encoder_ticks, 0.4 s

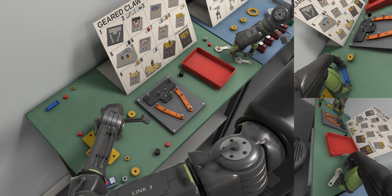R joints 67 93 -101 112 118 -29 -61, 330 -362 28, 1 3 -100, 61 79 4, 12, tips 18 28 106, 17 66 108, 6 43 74, -10 40 66, -21 39 60. L joints 64 62 -93 111 54 -35 24, 445 204 14, 0 -1 -100, -79 61 -1, 51, tips 15 -8 124, 24 -72 126, 6 -76 125, -10 -40 62, -21 -40 56. Torso joints 386. Base. Camera 16 492 915, 40 -40 -82, -70 -71 0
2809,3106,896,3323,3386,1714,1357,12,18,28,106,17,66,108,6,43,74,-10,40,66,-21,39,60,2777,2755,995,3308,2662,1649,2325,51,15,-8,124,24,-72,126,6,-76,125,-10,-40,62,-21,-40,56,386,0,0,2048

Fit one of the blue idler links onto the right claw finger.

2809,3106,896,3323,3385,1714,1357,12,18,27,107,17,66,108,6,43,74,-10,40,66,-21,39,60,2783,2758,998,3315,2667,1641,2324,36,16,-18,124,23,-67,125,6,-70,124,-10,-40,58,-21,-40,54,386,0,0,2048
